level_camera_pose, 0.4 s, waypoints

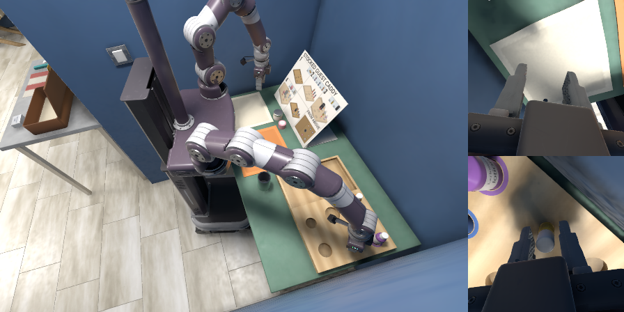R 381 915 182, 19 98 -8, -43 1 -90, 34. L 82 792 958, 0 100 1, -33 1 -94, 48. Base. Camera 973, -6 84 54, 100 7 0
R595729295519598492457501410034 L520698490500600501467501406048 B500500500

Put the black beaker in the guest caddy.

R588715302519598492457501410034 L521698490500600501467501406048
